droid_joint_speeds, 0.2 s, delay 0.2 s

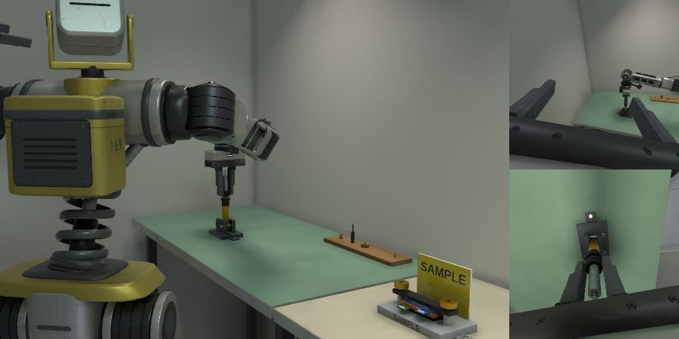R joints 74 13 -59 50 -120 100 167, 590 -139 933, 0 0 -100, -69 73 0, 24. L joints 37 66 53 133 -70 88 3, 266 295 1347, 84 -54 -8, -53 -77 -34, 110. Torso joints 417. Base. Camera -925 -449 1188, 98 14 -12, 15 -99 0

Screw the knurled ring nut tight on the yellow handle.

[0.00, 0.00, 0.00, 0.00, 0.00, 0.00, 0.01, 0.69, 0.00, 0.00, 0.00, 0.00, 0.00, 0.00, 0.00, 0.00, 0.000, 0.000, 0.000, 0.00]
